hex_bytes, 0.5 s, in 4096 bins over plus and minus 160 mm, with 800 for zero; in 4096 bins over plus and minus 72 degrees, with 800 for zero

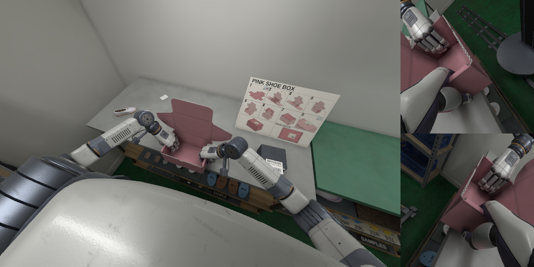R 37 651 271, 1 100 0, -94 1 35, 5, tips 16 46 122, 21 65 124, 4 67 124, -12 67 121, -27 67 109. L -179 655 353, -10 99 6, -92 -12 36, 5, tips 16 -50 124, 20 -71 125, 5 -70 125, -12 -69 121, -28 -90 109. Base. Head 21 56. Camera 1533, 0 82 57, 100 0 0

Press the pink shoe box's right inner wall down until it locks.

7FE81081D800800800FFF7F97D181E80280D8028008008007FF7D47F98008008008007FC7F2800800800FFF800800800800800800800800800800800800800800800800800800800800
